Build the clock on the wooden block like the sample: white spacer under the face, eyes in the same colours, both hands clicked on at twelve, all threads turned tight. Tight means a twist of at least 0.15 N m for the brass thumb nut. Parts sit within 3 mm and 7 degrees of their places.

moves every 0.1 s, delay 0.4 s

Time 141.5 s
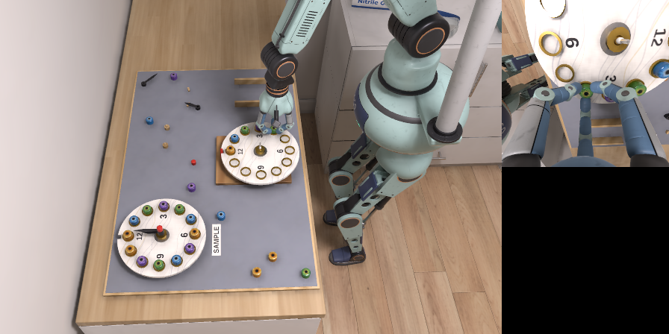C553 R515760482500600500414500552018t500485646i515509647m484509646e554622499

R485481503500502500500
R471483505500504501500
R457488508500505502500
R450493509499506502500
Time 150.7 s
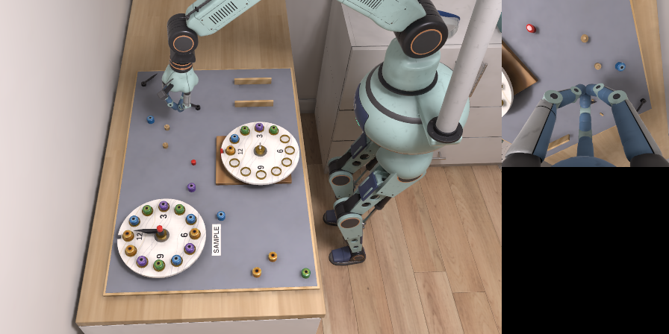C553 R448750493486599499444493582000t500493647i507504648m492505647e530645505

R500500500i494496497
R496497501t500501499i499498498m501499498
R490494503t500488500i509505500m491505500
R480493507t500479500i518510500m483510500
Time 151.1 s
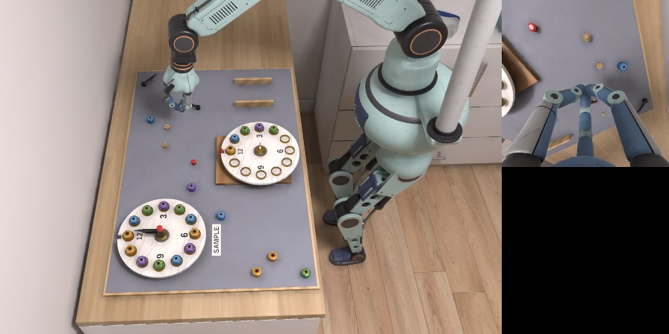C553 R448750493487599499444494582000t500493647i506504647m493504647e530644505

R469496510t500479500i519510500m483510501
R461501512500500499500m488507500
R458506513
R464515512
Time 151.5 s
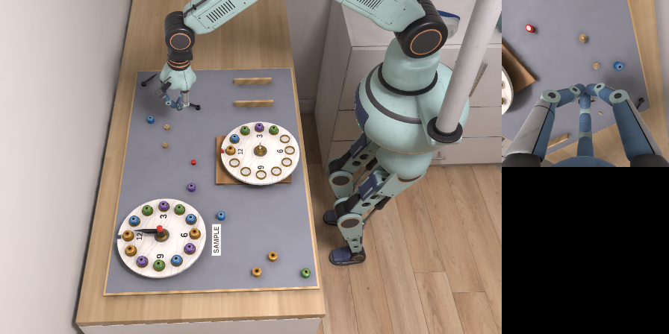C553 R445748494487599499444494582008t500488647i509506647m490506646e530645505

R474524509
R485525505
R493519502
R497510500
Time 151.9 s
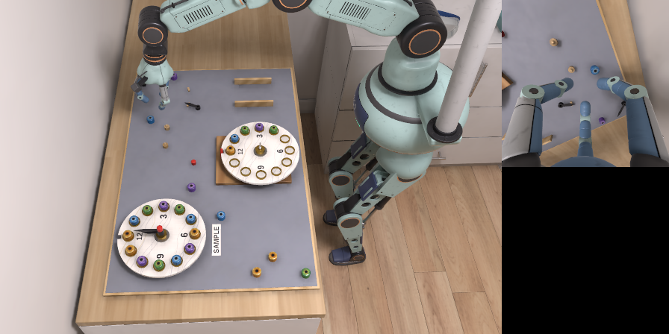C553 R428750499489599499444495582043t500471647i526514647m475514647e520661507

R499504499500500500500
hold
R500500500
hold
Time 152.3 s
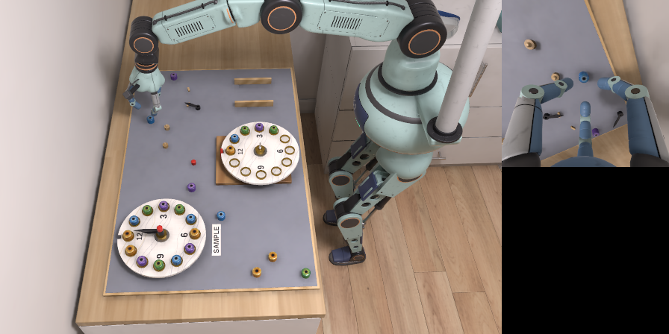C553 R423759501489599499444494582043t500470647i526515647m475515647e515678508

hold
R499508499t500505500i496498500m503498500
R498517499t500506500i495498500m504498500
R498522499t500506500i495498500m504498500
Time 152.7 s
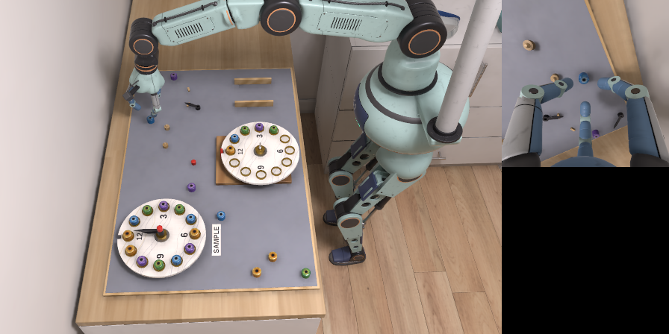C553 R423759501489599499444495582043t500470647i526515647m475515647e515679508

R498521499t500506500i495497500m504498500
R499517499t500506500i495497500m504498500
R500511499t500506500i495497500m504498500
R499505500t500506500i495497500m504497500
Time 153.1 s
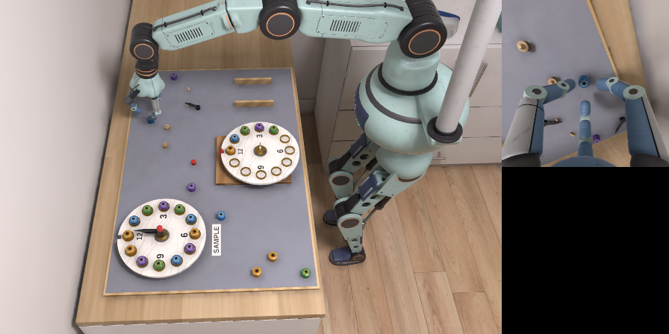C553 R422764501489599499444495582036t500475647i523513647m477513647e514682508

Rt500506500i495497500m504497500
Rt500506500i495497500m504497500
Rt500502499i498499499m501499499
Rt500504497i494497497m505497497
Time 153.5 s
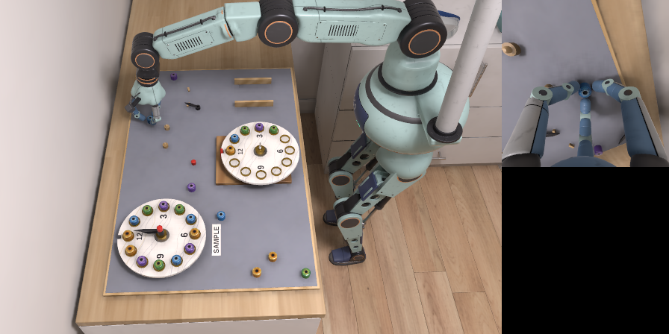C553 R422770500489599499444495582024t500482647i518510647m481511647e513688508

R501500500t500508495i490494494m510495495
R500495500t500509495i488493493m512493494
R500489500i489493494
R501482499
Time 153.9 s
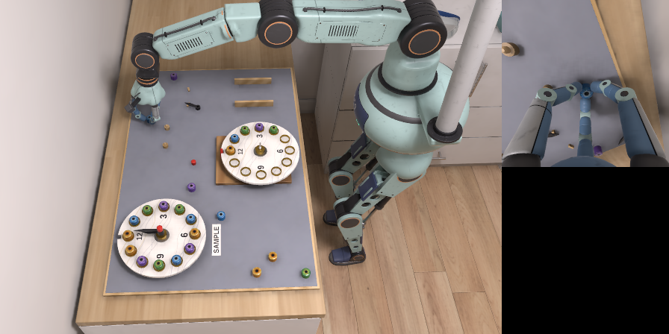C553 R422770501489599499444494582019t500485648i515509647m483510647e513689508

R504475499
R514468496i489494494
R526463493
R538469490
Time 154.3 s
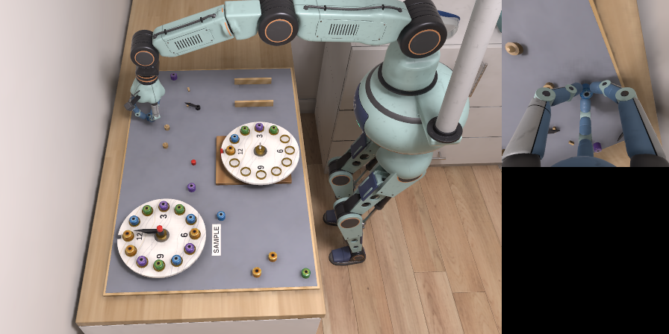C553 R422768501489599499444494582017t500486646i514508646m484509646e513687508

R548480488
R552492487
R554498486
R554501486
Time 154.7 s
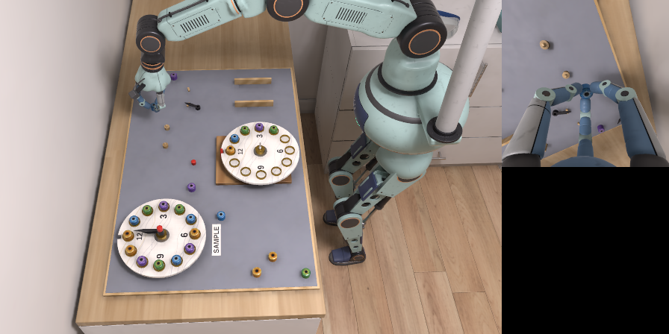C553 R430753498488599499444494582017t500486646i514508646m484509646e518668507

R554501486
R554501487
R554500486
R553500486
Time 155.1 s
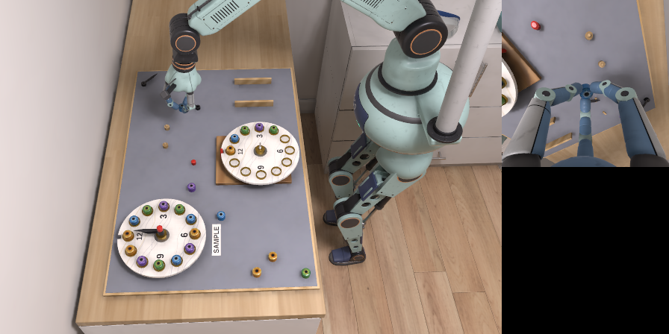C553 R452750492488599499444494582017t500486646i514508646m484509646e531643505

R552500487
R553501486
R553501486
R553501486
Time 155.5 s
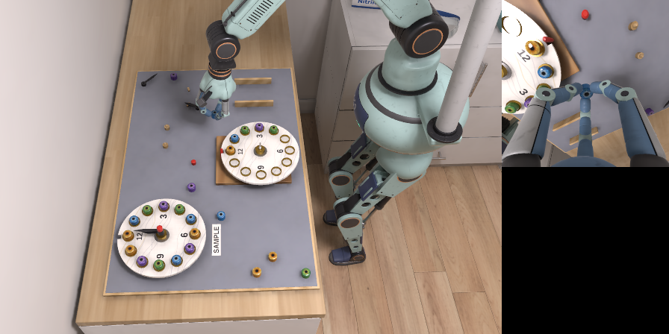C553 R476750486488599499444494582017t500486646i514508646m484509646e543630503

R553502486
R549506487
R543510489
R530514492
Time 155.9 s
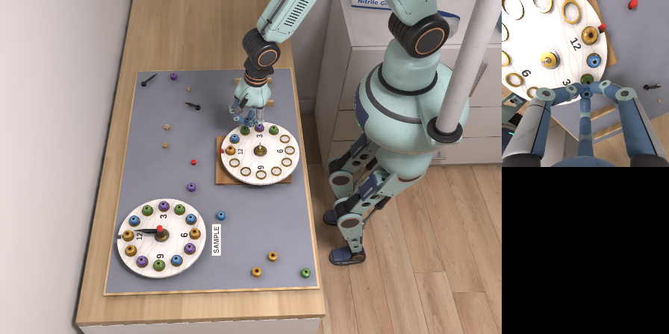C553 R499750480488599499444494582017t500486646i514508646m484509646e555621501

R517515495
R507510498
hold
hold
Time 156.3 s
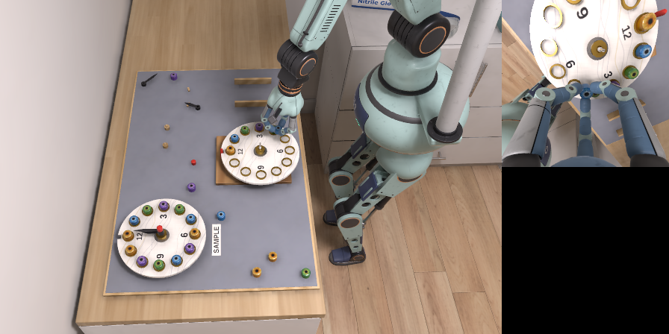C553 R519753475488599499444494582017t500486646i514508646m484509646e564616498

hold
R500500500
hold
hold
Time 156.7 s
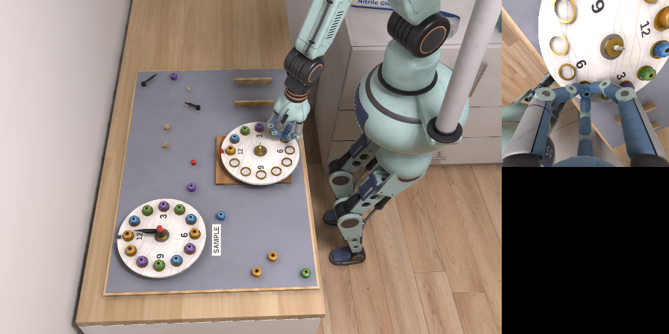C553 R522757474488599499444494582017t500486646i514508646m484509646e563617496

R501503500
R502507501
R501507502
R500505503
R501504501
R501504500
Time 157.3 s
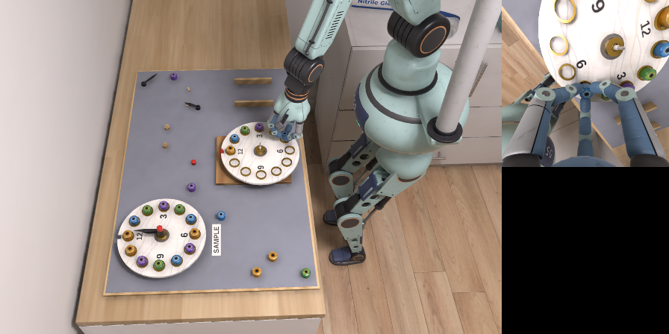C553 R522757474489599499444494582017t500486646i514508646m484509646e563617496

R500503499
Rt500507497i488495494
hold
hold
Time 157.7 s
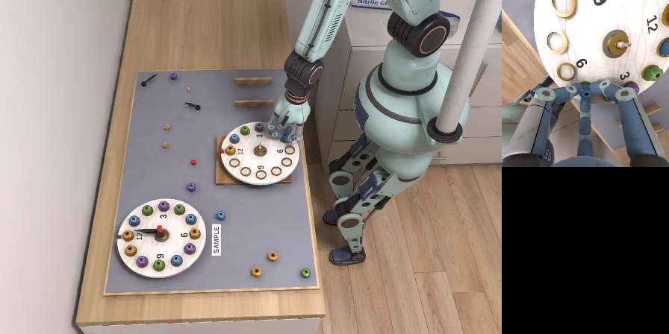C553 R523760475489599499444494582017t500486646i514508646m484509646e561619495

R500499500t500504498i494497497m506497497
Rt500500499i500499500m501500500
R500499500t500498500i502501500m498501500
R500498500t500496500i503502500m496502500
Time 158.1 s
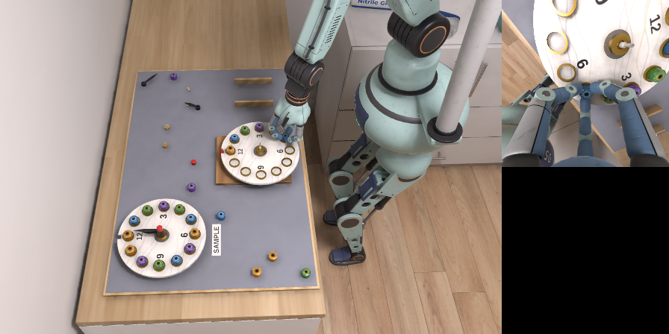C553 R523760475489599499443494582017t500486646i514509646m484509646e560619495

R500494500t500488500i509505499m491505499
R500489499t500486500i510506500m490506500
R500483495m494504500
R499479489
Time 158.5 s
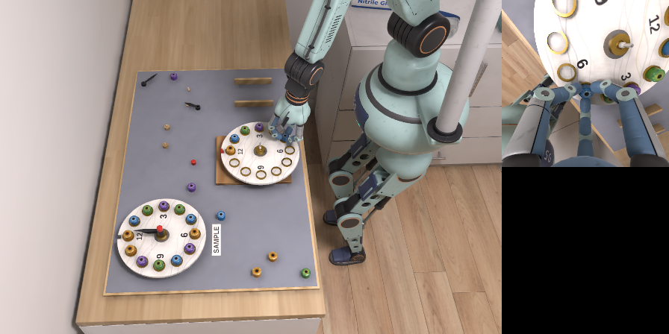C553 R523760475489599499444494582019t500485646i516509647m483510647e561619495

R497480475500500499500
R495483461500499498500
R494490453501498498500
R494495449501498498500
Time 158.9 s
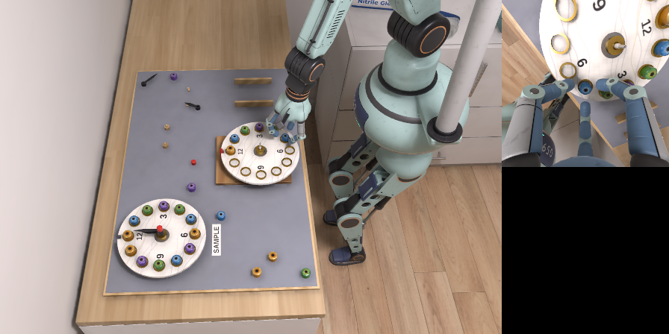C553 R523755474488599499443494582042t500471646i524514646m474515646e564616497

R494498449500499498500
R495500450499499498500
R494500449499499498500
R494500449499499498500
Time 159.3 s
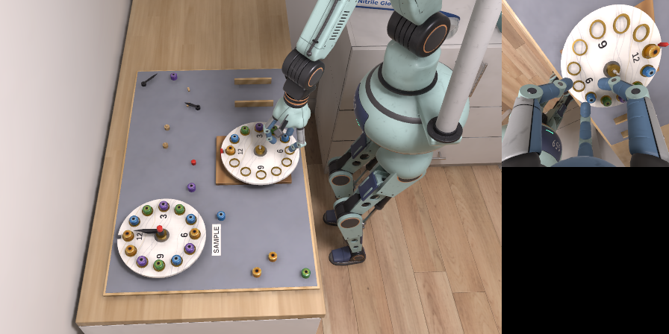C553 R521748459490600500442495581045t500470646i526515647m474515646e567616492

R494500449499498498500
R494500450500498498500
R494501450500499498500
R494501449499499498500
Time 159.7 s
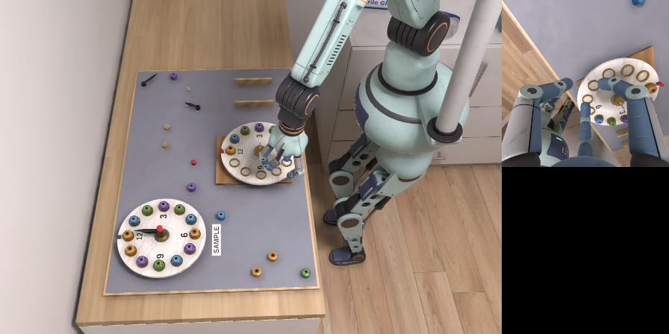C553 R518748436493600500441496580045t500470646i526515647m474515646e563622481

R494504449499499498500
R494508452500499499500
R495516457500498499500
R496523466
